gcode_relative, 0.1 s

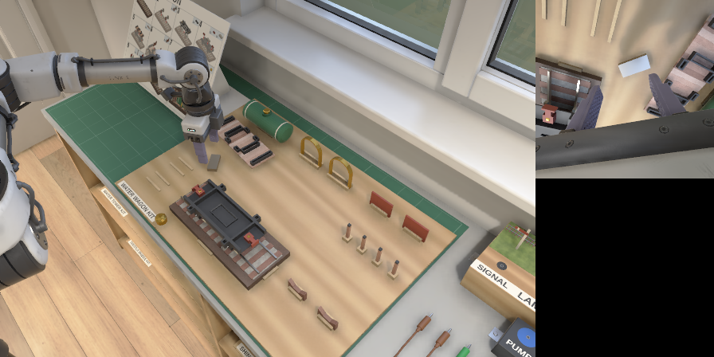R 705 124 87, 0 0 -100, 92 39 0, 63. Base. Camera 236 -476 817, 49 44 -75, 62 -78 -5

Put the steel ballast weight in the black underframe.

G91 G1 X2.0 Y2.3 Z-7.2 A0.0 B0.1 C2.0 S63.3
